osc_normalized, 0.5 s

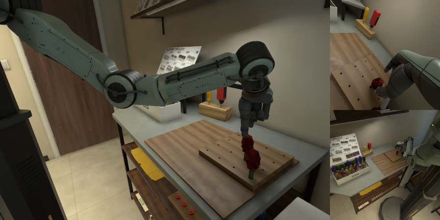R 209 -684 164, 1 1 -100, 92 -39 0, 35, tips 20 19 148, 20 93 150, 8 52 89, -13 48 79. Base. Camera -368 -574 446, 89 27 -35, 27 -96 -8

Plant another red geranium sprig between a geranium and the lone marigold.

[-0.009, -0.015, -0.003, 0.000, 0.000, 0.000, 0.40, 0.000, 0.000, 0.000, 0.000, 0.000, 0.000, 0.000, 0.000, 0.000, 0.000, 0.000, 0.000, 0.000, 0.000, 0.000]
